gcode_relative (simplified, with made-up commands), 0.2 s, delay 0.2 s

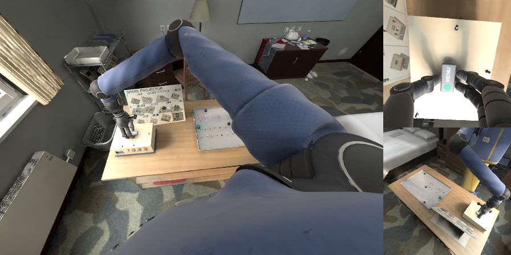R 760 120 920, -2 -1 -100, -94 33 1, 34, tips 0 -27 176, 15 30 178, -15 29 178. Base. Head -26 53. Camera 126 -34 1645, 54 -26 -80, -43 -90 0

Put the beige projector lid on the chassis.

G91 G1 X-0.1 Y0.8 Z6.6 A0.0 B0.0 C0.0 S39.3
M100 (thumb) 0.0 -1.1 -0.2
